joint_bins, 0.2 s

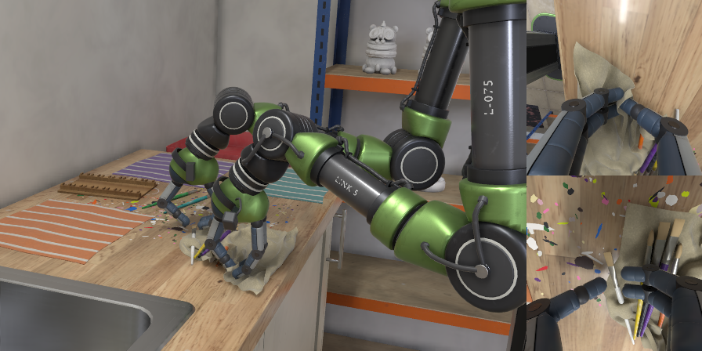R joints -23 5 105 -5 -71 -171, 520 -47 924, -2 0 -100, -97 -24 2, 16, tips 0 -17 129, 12 16 131, -12 16 131. L joints -26 -18 128 -15 -74 -149, 376 96 925, -2 -8 -100, 100 6 -3, 0, tips 0 14 143, 12 3 144, -12 4 145. Torso joints 697. Base. Camera 86 950 1330, 28 -92 -27, -95 -30 5

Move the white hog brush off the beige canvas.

126 129 126 128 129 128 32 128 128 128 128 128 128 128 128 128 128 128 128 128 128 128 1 128 128 128 128 128 128 128 128 128 128 128 128 128
